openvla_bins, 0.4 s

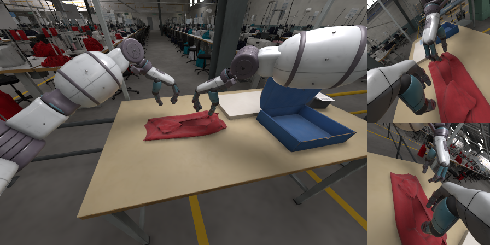R 98 -61 585, 0 76 65, -78 -40 48, 44, tips 21 26 153, 30 90 154, 5 90 155. L -85 -107 619, 1 77 63, -93 24 -28, 44, tips 21 -26 153, 30 -90 154, 5 -90 154. Base. Camera 432, 0 -77 -63

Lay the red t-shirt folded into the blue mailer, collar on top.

77 134 108 129 89 96 99 128 128 128 128 128 128 128 128 128 94 134 122 129 124 125 99 128 128 128 128 128 128 128 128 128 128 128 128
